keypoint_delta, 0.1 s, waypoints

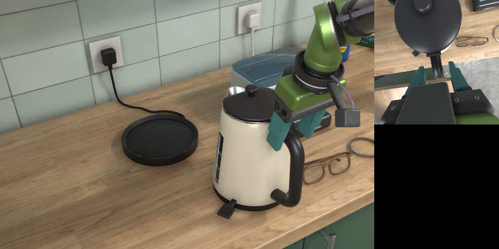R 154 424 585, -13 96 24, 87 0 48, 55. Camera 615, -2 56 83, 100 4 0

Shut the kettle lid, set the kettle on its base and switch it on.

R491561519500499501500499501
